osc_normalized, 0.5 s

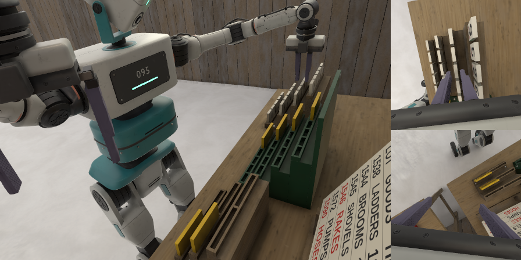R 390 -352 401, 0 0 -100, 52 86 0, 128. L 401 585 198, -2 9 -100, 99 14 -1, 24. Base. Camera 740 -436 612, -59 62 -52, 77 63 -13

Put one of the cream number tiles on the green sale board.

[0.000, 0.000, 0.000, 0.000, 0.000, 0.000, -1.00, 0.001, 0.029, -0.186, 0.007, -0.003, 0.001, 0.63, 0.000, 0.000, 0.000]
